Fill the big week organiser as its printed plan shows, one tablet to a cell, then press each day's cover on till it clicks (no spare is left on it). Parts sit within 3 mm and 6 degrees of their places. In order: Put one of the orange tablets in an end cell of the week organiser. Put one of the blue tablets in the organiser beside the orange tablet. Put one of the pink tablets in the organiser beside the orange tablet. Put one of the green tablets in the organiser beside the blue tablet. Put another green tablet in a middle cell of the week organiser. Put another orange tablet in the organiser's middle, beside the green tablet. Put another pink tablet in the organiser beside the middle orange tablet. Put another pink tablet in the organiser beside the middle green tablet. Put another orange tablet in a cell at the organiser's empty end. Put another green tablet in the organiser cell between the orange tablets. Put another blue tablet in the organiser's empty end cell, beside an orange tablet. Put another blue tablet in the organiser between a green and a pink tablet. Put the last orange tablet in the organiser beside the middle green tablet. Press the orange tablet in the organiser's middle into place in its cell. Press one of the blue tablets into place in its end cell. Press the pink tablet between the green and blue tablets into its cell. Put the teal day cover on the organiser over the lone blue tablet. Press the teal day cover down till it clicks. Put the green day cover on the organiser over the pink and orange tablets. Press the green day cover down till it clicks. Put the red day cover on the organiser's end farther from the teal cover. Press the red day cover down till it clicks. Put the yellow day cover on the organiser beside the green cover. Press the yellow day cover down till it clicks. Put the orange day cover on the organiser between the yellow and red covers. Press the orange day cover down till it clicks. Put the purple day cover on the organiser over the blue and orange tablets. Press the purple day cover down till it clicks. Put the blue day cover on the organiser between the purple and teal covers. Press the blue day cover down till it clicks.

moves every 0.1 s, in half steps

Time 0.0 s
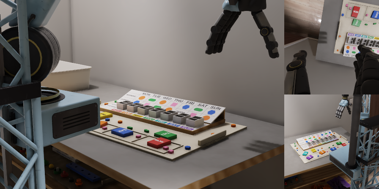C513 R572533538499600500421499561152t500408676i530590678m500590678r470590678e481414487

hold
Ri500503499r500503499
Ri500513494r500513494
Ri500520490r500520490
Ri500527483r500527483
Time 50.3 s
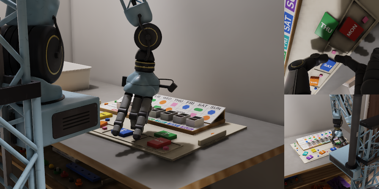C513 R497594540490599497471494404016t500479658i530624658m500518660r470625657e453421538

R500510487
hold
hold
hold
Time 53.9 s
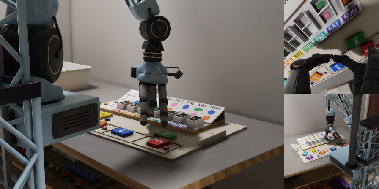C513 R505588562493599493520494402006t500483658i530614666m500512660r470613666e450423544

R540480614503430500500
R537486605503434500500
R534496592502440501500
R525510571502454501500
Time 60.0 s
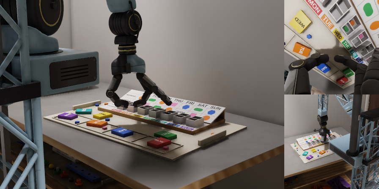C513 R490585574506600496600494504014t500481658i530625657m500517660r470624657e461405555

Re527488530
Re529490529
Re527490528
Re527490528
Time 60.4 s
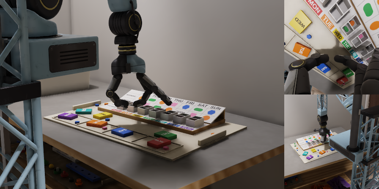C513 R490585574506600496600494504014t500481658i530625657m500517660r470624657e466403561

Re527492528
Re528492526
Re526494525
Re525494524
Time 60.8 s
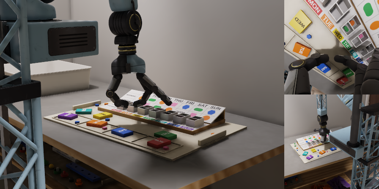C513 R490585574506600496600494504014t500481658i530625657m500517660r470624657e471401567

R500498500e523494522
Re523494522
Re523496522
Re523496522
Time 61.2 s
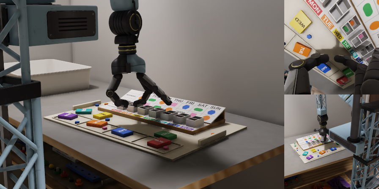C513 R490585574506600496600494504014t500481658i530625657m500517660r470624657e476400572

Re523498522
Re523498522
Re521498518
Re516498515
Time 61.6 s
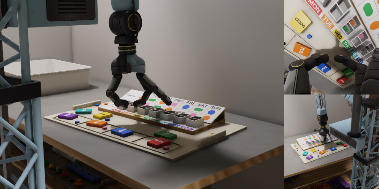C513 R490585573506600496600494504014t500481658i530625657m500517660r470624657e480400576

Re513498512
Re510498510
R500498500e510498510
Re507498508
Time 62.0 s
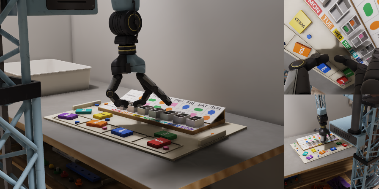C513 R490585573506600496600494504014t500481658i530625657m500517660r470624657e482400578

Re506498505
hold
R500498500e503498502
Re503498502
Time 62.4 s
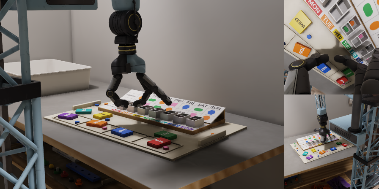C513 R490585574506600496600494504014t500481658i530625657m500517660r470624657e483400579

hold
hold
hold
R489498492500490500500
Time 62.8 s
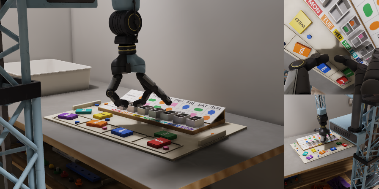C513 R490585574506600496600494504014t500481658i530625657m500517660r470624657e483400580

R475500484503478500500
R454510471503462500500
R440524460503450500500
R431534456503442500500e477548535
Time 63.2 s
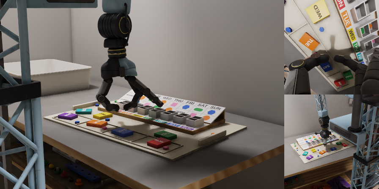C513 R481588567507600500595494532014t500481658i530625657m500517660r470624657e482403582

R431536456504442501500e473552540
R443530463504452501500
R459524472503464502500
R478518483502480501500
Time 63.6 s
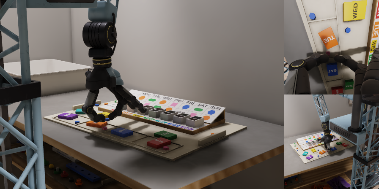C513 R471594561505600504580493559014t500481658i530625657m500517660r470624657e477413589

R487512490500490500500
R495504496500496500500
hold
hold
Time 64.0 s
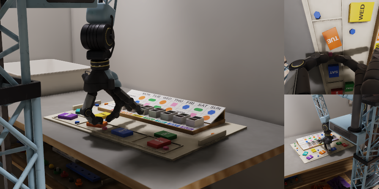C513 R469595560505600504579493561014t500481658i530625657m500517660r470624657e476415590

hold
hold
hold
hold
R501504496500498500500
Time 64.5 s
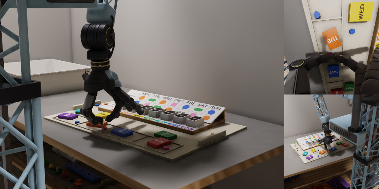C513 R470595560505600504579493561014t500481658i530625657m500517660r470624657e476415590

R501508496500494500500
R501514496
R501518498
R500518497
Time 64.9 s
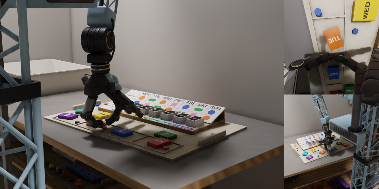C513 R470598559505600504577493563014t500481658i530625657m500517660r470624657e476418591

R500514500
R500508500
hold
hold
Rt500503500m500496499
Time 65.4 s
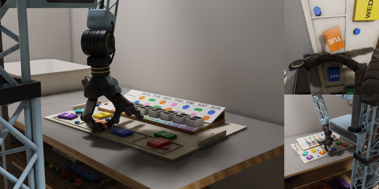C513 R470599559505600505577493563014t500481658i530625657m500517660r470624657e476420592

Rt500505500m500494499
Rm500495500
Rt500504500m500495500
Rt500500499m500498499r500499501
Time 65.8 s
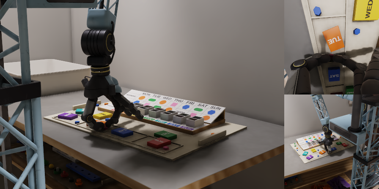C513 R470599559505600505577493563006t500484658i530625657m500513660r470624657e476420592

Ri500497502r500495504
Ri500496504r500494505
Ri500495505r500493505
Ri500493506r500493505
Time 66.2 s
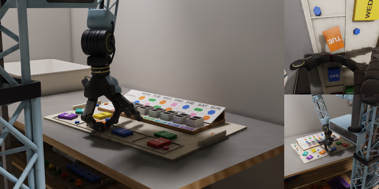C513 R470599559505600505577493563006t500483657i530621660m500513660r470619662e476420592

Rt500502499i500497503m500498499r500495504
Rt500502500r500497503
R500498500
R502484501500498500500r500498501
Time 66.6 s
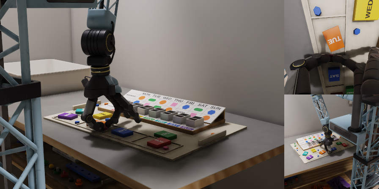C513 R470599559505600505577493563006t500483658i530617663m500513660r470614666e476420592

R502466504500494500500r500500499
R508448516500482500500i500499500r500500499
R515440531500466500500
R525448551500444500500i500498501r500500501
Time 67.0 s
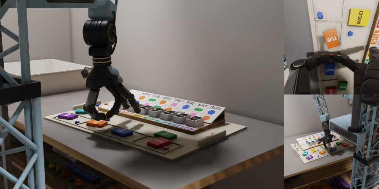C513 R471590562505600505569493572006t500484658i530616664m500513660r470613666e474409588

R531462565497428500500i500496503
R537480575497418500500
R539494579498416499500
R539502579500416500500r500502499
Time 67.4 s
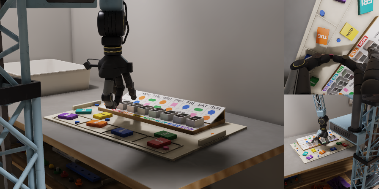C513 R478585576501600505522494597006t500484658i530613666m500513660r470613667e473401585

R537502577500416500500
R537502577500416500500r500503497
R538504576498418499500
R536506572498424499500
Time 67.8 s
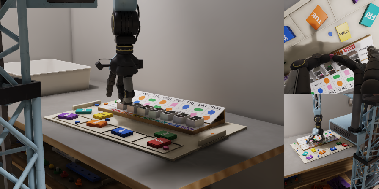C513 R485586592498600504464495593006t500484658i530612667m500513660r470613667e482401581

R532508564500432500500
R526510549501446498500
R518510536501462498500
R508508523500478500500
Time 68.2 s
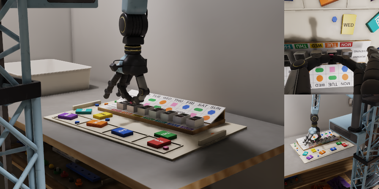C513 R490588602498600503432496574006t500484658i530612667m500513660r470611668e495405576

R503508512502488501500
hold
hold
hold
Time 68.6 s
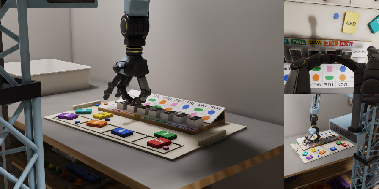C513 R491589604497600503427496568006t500484658i530612667m500513660r470611668e498407575

hold
hold
hold
hold
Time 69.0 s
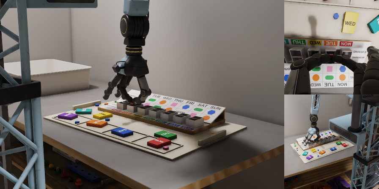C513 R491589604497600503427496568006t500484658i530612667m500513660r470611668e497407575

R500500497
R499502494
R499506494
R500510497m500498500r500505496
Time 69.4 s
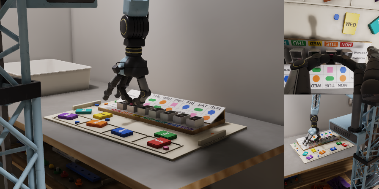C513 R491590603497600503427496568006t500484658i530612667m500513660r470611668e497407576

R501508498t500501500m500499500r500502499
Rt500499500m500501500r500501500
hold
R500500500t500498500m500502500
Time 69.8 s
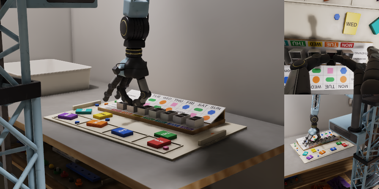C513 R491590603497600503427496568007t500483658i530612667m500513660r470611668e497408576

Rt500496500i500506496m500505500r500506495
Ri500509493
Ri500509493r500505496
Rt500499500i500506495r500512490
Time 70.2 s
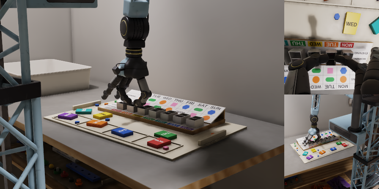C513 R491590603497600503427496568015t500480658i530622660m500518660r470613667e497408576

Ri500504496
hold
Ri500502498r500505496
Ri500505496r500505496
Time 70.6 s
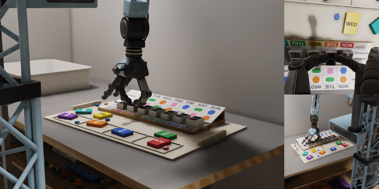C513 R491590603497600503427496568015t500479658i530621661m500518660r470622659e497408576

Rr500503497
Ri500503497
Rr500502498
R498494503500504500500r500504496
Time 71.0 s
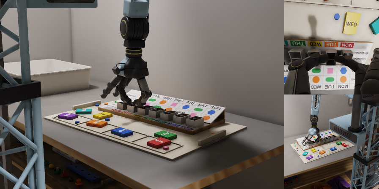C513 R491590603497600503427496568016t500479658i530625657m500518660r470622660e497408576

R492484511500512500500r500504496
R478478529500526500500
R465482551500544500500r500504496
R449490572502562501500
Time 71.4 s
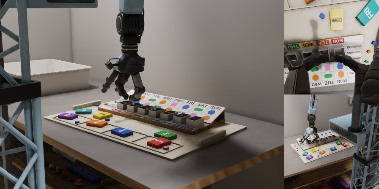C513 R486587610498600504444496583016t500479658i530625657m500518660r470622660e492406578

R438500586502576501500
R434506593502582501500
R434512593502582501500
R436516589503578500500
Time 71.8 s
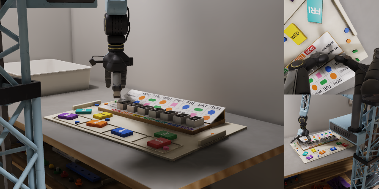C513 R473589628500600505497495600016t500479658i530625657m500518660r470622660e476409587

R442520581503572500500e416532542
R453520567503560500500e429532535
R466522549503544500500
R478522529503526500500
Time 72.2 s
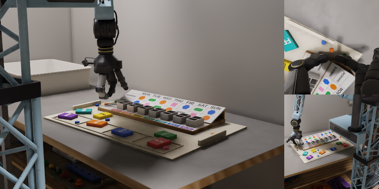C513 R465593641502600506535494593016t500479658i530625657m500518660r470622660e462415594

R486518515503512500500
R496510505
hold
R501500498500500500500
hold
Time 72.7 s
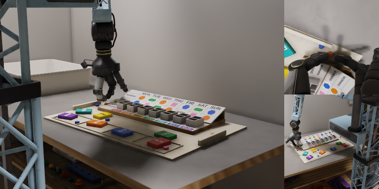C513 R463595642503600506538493592016t500479658i530625657m500518660r470622660e459418596

hold
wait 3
R501502498
R501506496
R501512496
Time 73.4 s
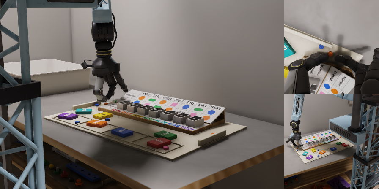C513 R463595642503600506538493592016t500479658i530625657m500518660r470622660e459418596

R500518497
R500518500
R500514500
R500506500
